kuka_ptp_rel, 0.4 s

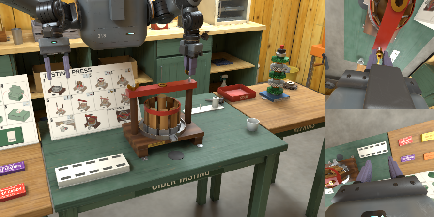R joints 135 54 -120 115 -76 9 -32, 507 -299 1150, 34 -1 -94, 0 -100 1, 47. L joints 132 43 -124 122 -71 23 87, 417 225 1079, 0 -1 -100, -97 -22 0, 20. Torso joints 584. Base. Camera 1601 -339 1518, -85 32 -42, 35 94 1

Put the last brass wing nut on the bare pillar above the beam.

L: PTP_REL {A1 -1.14, A2 -0.94, A3 -0.33, A4 -0.45, A5 -0.09, A6 -0.65, A7 0.11}
L: GRIP(0.0)
